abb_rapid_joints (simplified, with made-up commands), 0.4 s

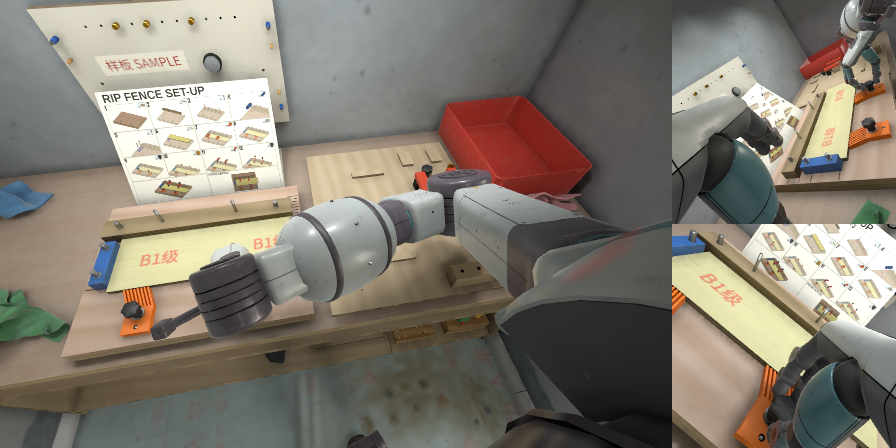R joints 65 30 -82 135 16 -110 93, 452 23 86, 0 1 -100, 99 -12 0, 26, tips 21 35 153, 34 82 154, 8 81 154. L joints 84 77 -74 79 144 -74 -87, 636 511 241, 9 -33 -94, -22 91 -35, 119, tips 21 14 152, 30 -130 154, 6 -130 154. Torso joints 528. Base. Head -27 54. Camera 143 -34 654, 53 -27 -81, -46 -89 0
T_ROB_R: MoveAbsJ [64.5,29.9,-82.0,135.0,16.4,-109.8,93.2], v10, fine, tool0;
T_ROB_R: g_MoveTo 26.4;
T_ROB_R: Set_thumb [20.9,34.5,153.2];
T_ROB_R: Set_index [33.6,81.7,154.2];
T_ROB_R: Set_middle [8.2,80.9,153.8];
T_ROB_L: MoveAbsJ [84.3,76.9,-74.1,78.6,143.8,-74.1,-87.1], v10, fine, tool0;
T_ROB_L: g_MoveTo 119.0;
T_ROB_L: Set_thumb [21.4,13.5,151.9];
T_ROB_L: Set_index [29.9,-129.6,153.6];
T_ROB_L: Set_middle [5.8,-130.2,154.5];
Set_torso [527.8];
Set_base [0.0,0.0,0.0];
Set_head [-27.4,53.7];

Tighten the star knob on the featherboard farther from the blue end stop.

T_ROB_R: MoveAbsJ [73.9,34.3,-90.3,136.4,21.2,-97.5,90.0], v100, fine, tool0;
T_ROB_R: g_MoveTo 38.2;
T_ROB_R: Set_thumb [21.6,29.1,152.7];
T_ROB_R: Set_index [33.7,88.5,154.2];
T_ROB_R: Set_middle [8.8,86.8,153.9];
T_ROB_L: MoveAbsJ [84.5,77.1,-74.0,79.2,143.7,-73.9,-86.7], v10, fine, tool0;
T_ROB_L: Set_middle [5.8,-130.1,154.5];
Set_base [0.0,0.1,0.0];
Set_head [-27.3,53.7];
